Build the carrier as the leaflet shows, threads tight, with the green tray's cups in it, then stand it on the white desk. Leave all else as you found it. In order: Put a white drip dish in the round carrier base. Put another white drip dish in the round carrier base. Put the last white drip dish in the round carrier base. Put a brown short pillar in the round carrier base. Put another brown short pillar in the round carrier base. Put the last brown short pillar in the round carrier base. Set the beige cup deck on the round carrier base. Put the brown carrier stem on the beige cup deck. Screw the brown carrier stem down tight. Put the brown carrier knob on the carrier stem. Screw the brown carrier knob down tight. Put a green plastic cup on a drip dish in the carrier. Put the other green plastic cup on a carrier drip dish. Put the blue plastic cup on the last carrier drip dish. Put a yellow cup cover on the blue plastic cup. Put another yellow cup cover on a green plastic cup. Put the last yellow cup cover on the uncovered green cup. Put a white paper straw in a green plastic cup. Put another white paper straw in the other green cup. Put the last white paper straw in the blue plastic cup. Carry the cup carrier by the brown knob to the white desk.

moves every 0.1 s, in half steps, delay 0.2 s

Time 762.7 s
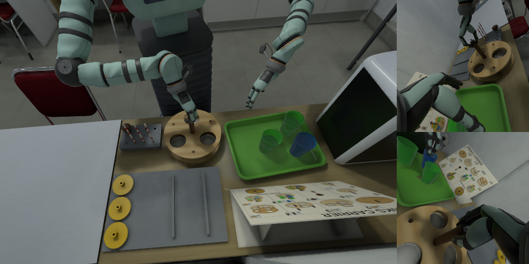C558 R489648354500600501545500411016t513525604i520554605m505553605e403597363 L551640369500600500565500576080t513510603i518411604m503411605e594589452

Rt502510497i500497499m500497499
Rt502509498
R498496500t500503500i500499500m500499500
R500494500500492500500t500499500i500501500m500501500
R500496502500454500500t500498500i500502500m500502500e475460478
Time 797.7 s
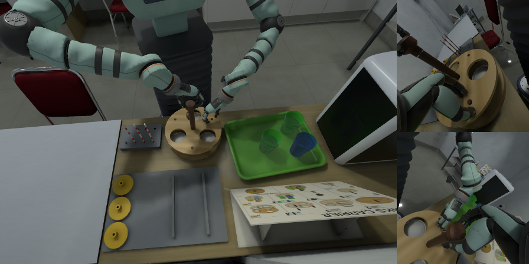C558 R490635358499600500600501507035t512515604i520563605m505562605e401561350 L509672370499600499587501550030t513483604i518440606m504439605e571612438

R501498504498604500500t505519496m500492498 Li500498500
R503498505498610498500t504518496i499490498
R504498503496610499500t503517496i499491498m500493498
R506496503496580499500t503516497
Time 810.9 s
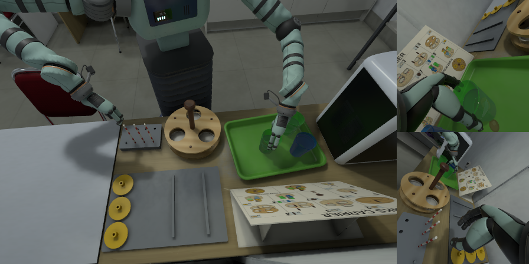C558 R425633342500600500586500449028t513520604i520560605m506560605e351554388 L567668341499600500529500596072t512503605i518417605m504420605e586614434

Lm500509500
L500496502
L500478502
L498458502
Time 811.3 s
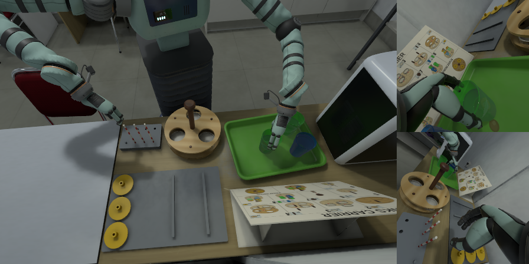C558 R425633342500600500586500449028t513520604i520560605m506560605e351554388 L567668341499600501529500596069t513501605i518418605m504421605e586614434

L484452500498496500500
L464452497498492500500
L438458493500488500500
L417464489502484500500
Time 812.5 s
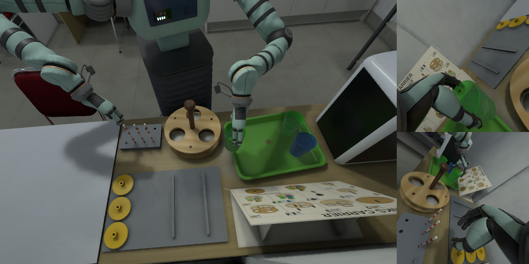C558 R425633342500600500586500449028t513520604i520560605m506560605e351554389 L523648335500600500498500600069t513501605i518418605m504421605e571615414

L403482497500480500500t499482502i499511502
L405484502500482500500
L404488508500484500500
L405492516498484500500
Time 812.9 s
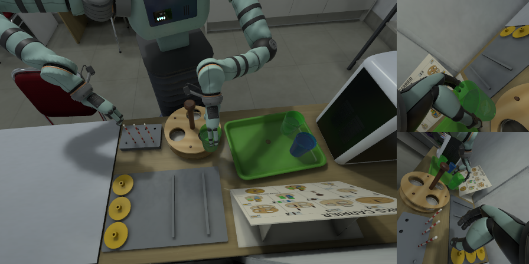C558 R425633342500600500586500449028t513520604i520560605m506560605e351554389 L504645333500600500485500599070t512502605i518418606m504421605e559616406

L409498529498482500500
L417500542500482500500
L428502558500484500500e431526512
L445502570500484500500e453520513
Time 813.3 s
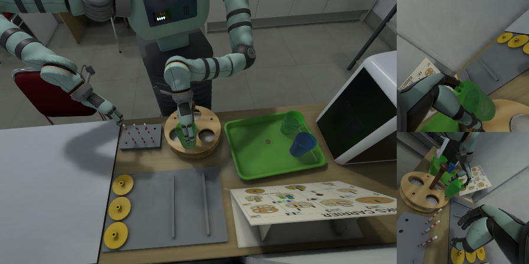C558 R425633342500600500586500449028t513520604i520560605m506560605e351554388 L481645339500600500470500595071t512503605i518418606m504421605e535620402

L467510560500488500500e481510507
L485518542500494500500e498502502
L497512522500496500500e502500500
Le498498498
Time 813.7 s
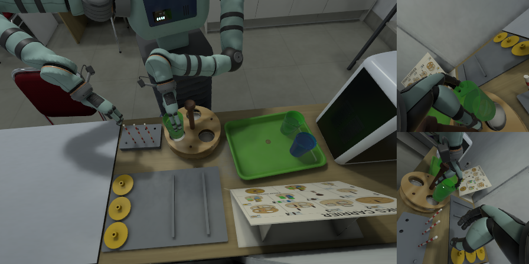C558 R425633342500600500586500449028t513520604i520560605m506560605e351554388 L473647350500600499462500592071t512503605i518418606m504421605e529624404

hold
L502496502
R501496504 Lt501480502i500511502m500508500
hold
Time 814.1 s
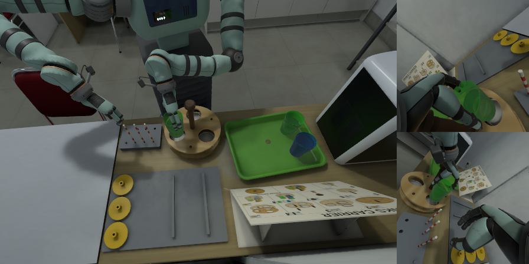C558 R425633342500600500586500449028t513520604i520560605m506560605e351554388 L472648352500600500461500592071t512503605i518418606m504421605e529624404

hold
L503496505
hold
hold
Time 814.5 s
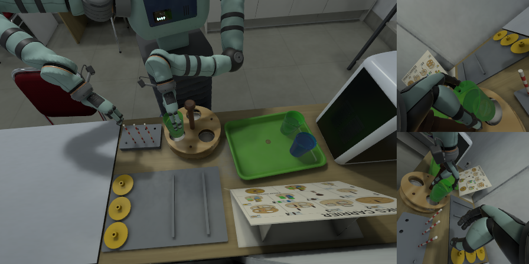C558 R425633342500600500586500449028t513520604i520560605m506560605e351554388 L473648352500600500461500592071t512502605i518417606m504420606e530624404

hold
L502512500502500502500
L502526498503500505500
L504532501501500504500t502481502i499512502
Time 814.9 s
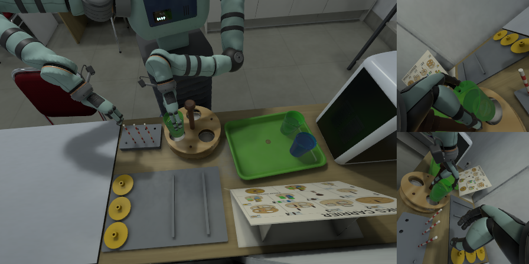C558 R425633342500600500586500449028t513520604i520560605m506560605e351554388 L473650352499600500461499592071t512502605i518417606m504420606e530624404

L504536503
L502536502
L502534502
L500530502e504496499
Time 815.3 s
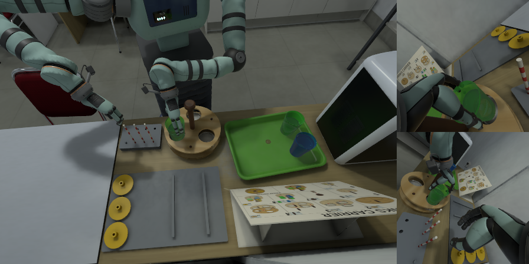C558 R425633342500600500586500449028t513520604i520560605m506560605e351554388 L473657352497600501461498592071t513503605i517417606m503421606e532625405

L500526502
L502514502
hold
hold
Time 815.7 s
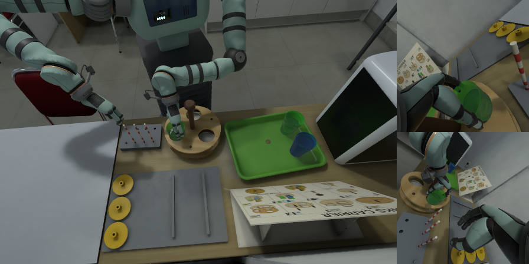C558 R425633342500600500586500449028t513520604i520560605m506560605e351554388 L473664351497600501461498592071t513503605i517417606m503421606e533625405

Lt499481502
Lt499486502i500509502m500506500
Lt500495501i500503501m500502500
Lt501500500i500499500m500499500
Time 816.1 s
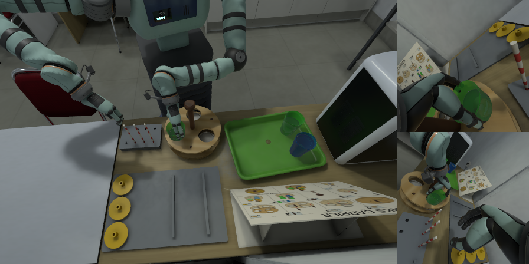C558 R425633342500600500586500449028t513520604i520560605m506560605e351554388 L473664351497600501461498592072t513503605i518417606m503421606e533625405

Lt501500500m500499500
L501498504t500501500i500499500m500498500
Lm500497500
L502494502t500502500i500499500m500494500
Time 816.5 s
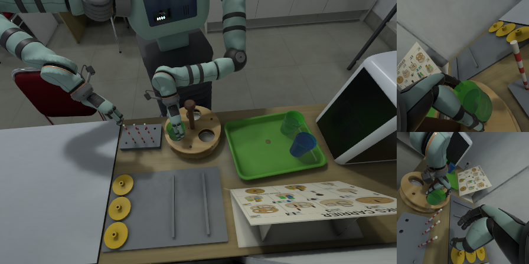C558 R425633342500600500586500449028t513520604i520560605m506560605e351554388 L473664351497600501461498592078t513506605i518413605m503419606e533625405

L502472502t500503499m500493500
L503444505t500503499i500499500
L513420510500502500500i500499500m500497500e503496496
L528408518e512496498
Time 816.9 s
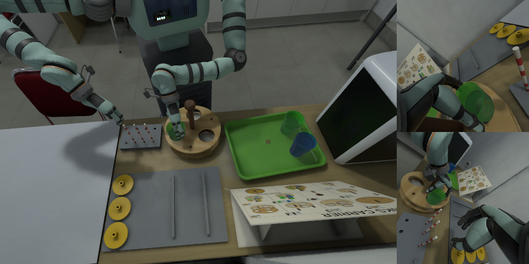C558 R425633342500600500586500449028t513520604i520560605m506560605e351554388 L473660352497600501461498592080t513509604i518412605m503412606e533625405

L554420531500506498500e545490497
L577442540500508498500e584476495
L593464539500508498500e598480509
L602482534500508498500e598490531
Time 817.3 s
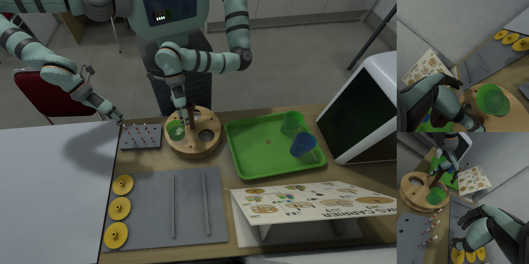C558 R425633342500600500586500449028t513520604i520560605m506560605e351554388 L482643356497600501464498593080t513511603i518412605m503411606e538624405

L605498526500508498500
L608506519502508498500
L607510512502506498500
L608514508500506498500e580494575
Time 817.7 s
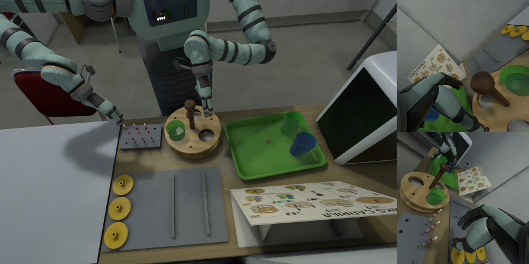C558 R425633342500600500586500449028t513520604i520560605m506560605e351554388 L504641362498600500470499595080t513511603i518412605m503411606e560621411

L609516504500506498500e573490580
L609516504500506498500
L607518504500506498500
L607518504500506500500
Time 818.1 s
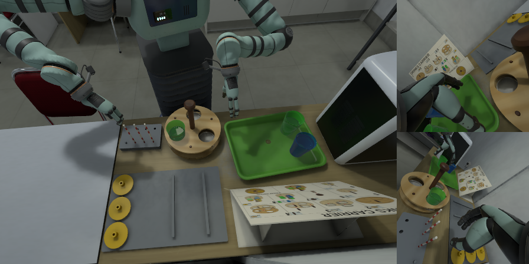C558 R425633342500600500586500449028t513520604i520560605m506560605e351554388 L528644363499600501475499597080t513511603i518412605m503411606e579619427

L607518502498506500500
L607518502498506500500
L607518502500506500500
L605516502500508498500
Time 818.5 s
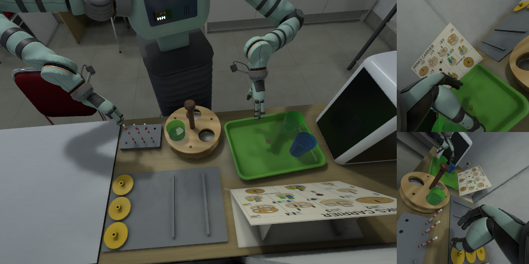C558 R425633343500600500586500449028t513520604i520560605m506560605e351554388 L555650363499600501480499598080t513511603i518412605m503411606e593610447

L605516500498508498500
L605516500498506500500
L605516502498508500500
L599518503498508498500
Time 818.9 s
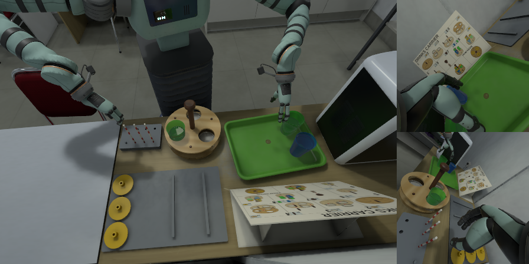C558 R425633343500600500586500449028t513520604i520560605m506560605e351554388 L578654363499600501486499599080t513511603i518412605m503411606e598603456

L573524501498506498500
L544524501
L520514501
hold
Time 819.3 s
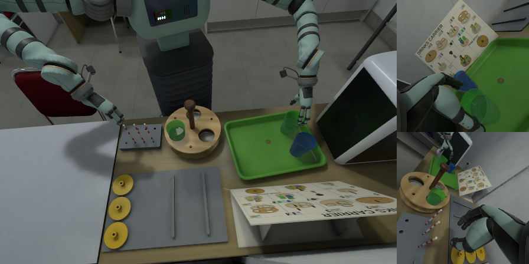C558 R425633343500600500586500449028t513520604i520560605m506560605e351554388 L595659363500600500491500600080t513511603i518412605m503411606e599601458

L498498502500500500500
hold
hold
L500496502
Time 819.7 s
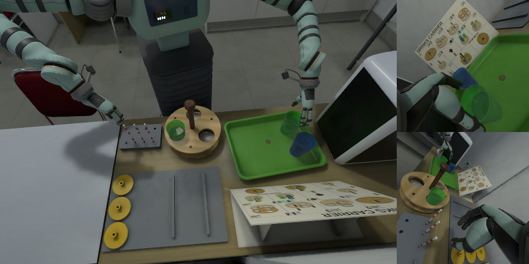C558 R425633343500600500586500449028t513520604i520560605m506560605e351554388 L596660363500600500491500600080t513511603i518412605m503411606e599601458

hold
L498496502
L496496501
hold
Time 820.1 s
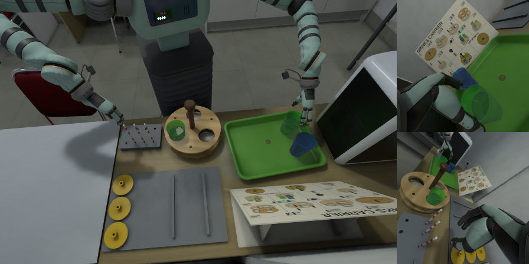C558 R425633343500600500586500449028t513520604i520560605m506560605e351554388 L596660363500600500490500600080t513511603i518412605m503411606e599601458

hold
hold
L498512500
L496528499
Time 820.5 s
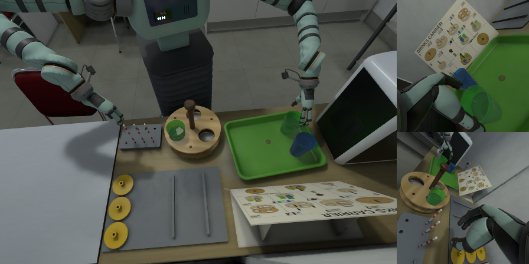C558 R425633343500600500586500449028t513520604i520560605m506560605e351554388 L595660363500600500490500600080t513511603i518412605m503411606e599601458

L496534499
L498532502t500493502i500503501m500502500
L500520502t500491502i500505501m500505500
L500506502t500492501
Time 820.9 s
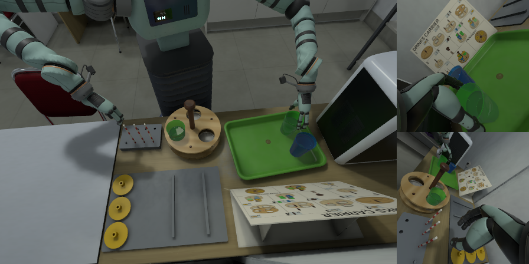C558 R425633343500600500586500449028t513520604i520560605m506560605e351554388 L595666362500600500490500600080t513510603i518412605m503411606e598604457

Lt500499500i500499499m500504499
Lm500504499
Lm500504500
Lm500506500
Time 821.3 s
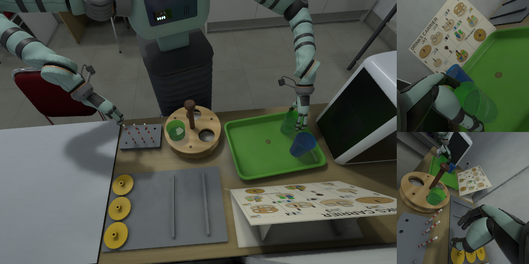C558 R425633343500600500586500449028t513520604i520560605m506560605e351554388 L595668362500600500491500600079t513507604i518415605m503417605e597606457

hold
Lm500505500
Lm500505500
Lt500496501m500501500
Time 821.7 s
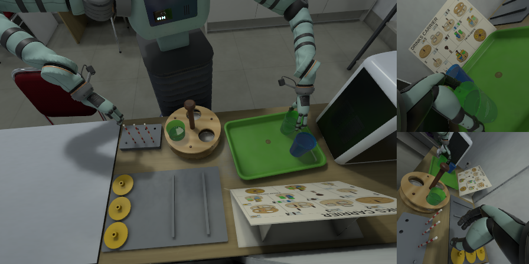C558 R425633343500600500586500449028t513520604i520560605m506560605e351554388 L595668362500600500491500600076t513508604i518415605m503423605e597606457

Lt500488502i500504501m500502500
Lt500480503i500509502m500504500
Lt500475502i500513503m500507500
L500496502
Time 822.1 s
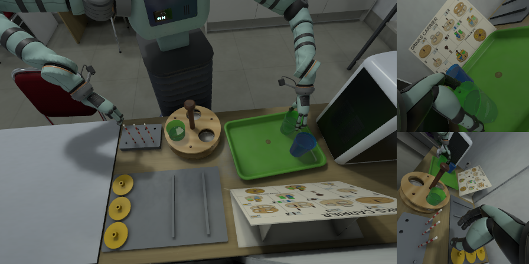C558 R425633343500600500586500449028t513520604i520560605m506560605e351554388 L595668362500600500490500600073t513505604i518416606m503423605e597606457

L500480502500502500500t501478501m500508499
L498460502i499511502
L484452500500504500500
L464454497500506500500
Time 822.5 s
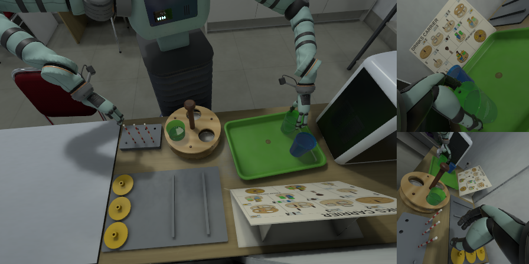C558 R425633342500600500586500449028t513520604i520560605m506560605e351554388 L595664362500600500491500600069t513503605i518417606m503424605e598604457

L438464493500510500500
L415474489500516500500
L407478486500518500500
L407476486500516500500
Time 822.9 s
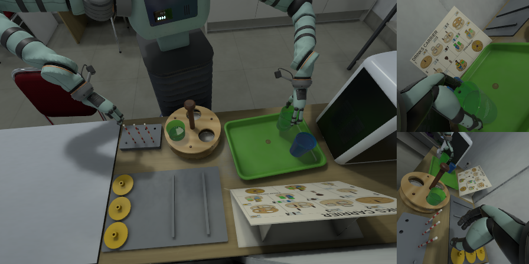C558 R425633343500600500586500449028t513520604i520560605m506560605e351554388 L585658361500600500497500600069t513502605i518417606m503424605e598602456

L407476488500516502500
L407476488500516502500
L407476488500516500500
L407476488500516500500
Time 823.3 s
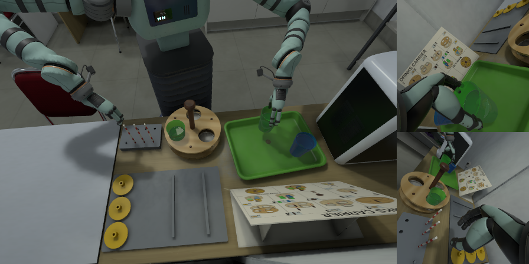C558 R425633342500600500586500449028t513520604i520560605m506560605e351554388 L561653357500600500512500599069t513502605i518417606m503424605e596606447

L407476488500516502500
L407476488500516502500
L406478490500516500500
L406478490500516500500
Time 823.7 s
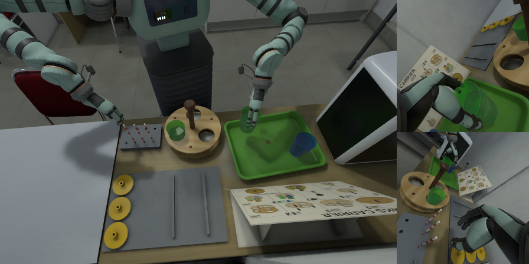C558 R425633342500600500586500449028t513520604i520560605m506560605e351554388 L543649355500600500522500597069t513502605i518417606m503424605e592608439

L407482488500518502500
L406486490500518502500
L408490490500516500500
L412494491500516500500
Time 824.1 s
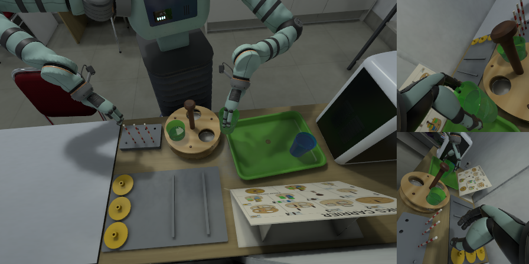C558 R425633342500600500586500449028t513520604i520560605m506560605e351554388 L519645351500600500536500593069t513502605i518417606m503424605e582611423

L432506494500512502500
L458516498498508502500
L484510502
L497500504
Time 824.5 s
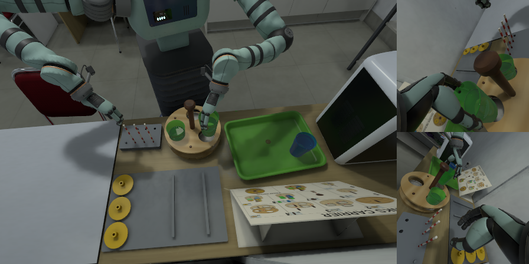C558 R425633342500600500586500449028t513520604i520560605m506560605e351554388 L505647349500600501544499590069t513502605i518417606m503424605e574613415

hold
hold
hold
hold
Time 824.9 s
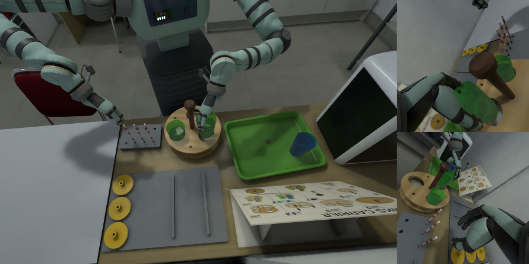C558 R425633342500600500586500449028t513520604i520560605m506560605e351554389 L504648350500600500545500589069t513502605i518417606m503424605e573614415

L502498502
L504498503
hold
hold
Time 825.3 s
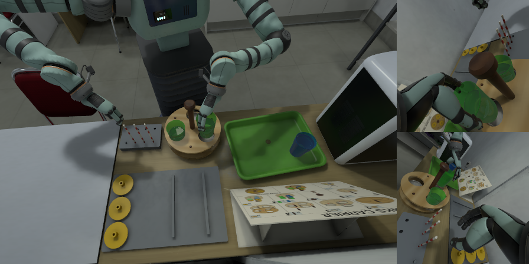C558 R425633342500600500586500449028t513520604i520560605m506560605e351554388 L504648349500600500545500589069t513502605i518417606m503424605e573614415

Lt500480502i499511502m501508500
hold
L502506502
L502526502498500502500
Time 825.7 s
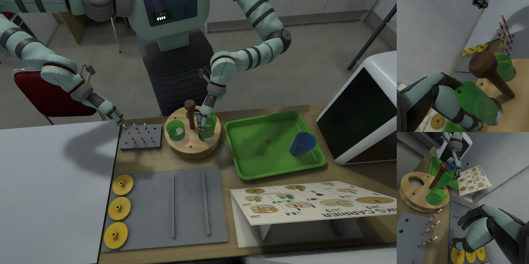C558 R425633342500600500586500449028t513520604i520560605m506560605e351554388 L504648349500600500545500589070t513503605i518417606m503423606e573614415

L502542502
L502548502498500500500
L500546502
L500542502
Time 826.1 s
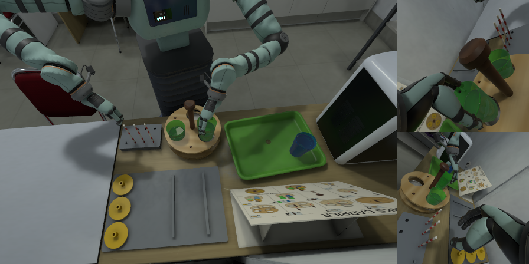C558 R425633342500600500586500449028t513520604i520560605m506560605e351554388 L504656349500600499545501589070t513503605i517417606m503423606e572617417

L502532502
hold
hold
hold
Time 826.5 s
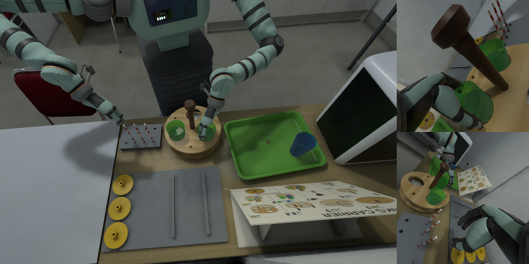C558 R425633342500600500586500449028t513520604i520560605m506560605e351554388 L504664349500600498545501589070t513503605i517417606m503423606e570622420

Lt499485501i499509501m501507499
Lt500495501i500503501m500502500
Lt500501500i500499500m500499500
Lt500501500i500498499m500499500
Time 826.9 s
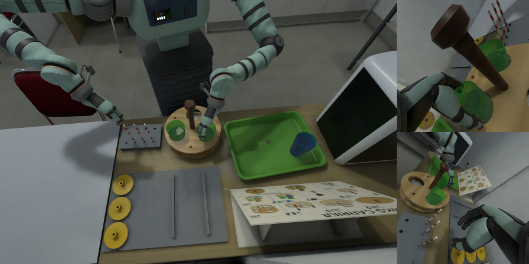C558 R425633342500600500586500449028t513520604i520560605m506560605e351554388 L504664349500600499545501589070t513502605i517418606m504423606e570622420

Lt500501500m500498500
L502494502t500501500m500498500
L502476502t500503499i500499500m500493500
L504458503t500502499i500497499m500490500
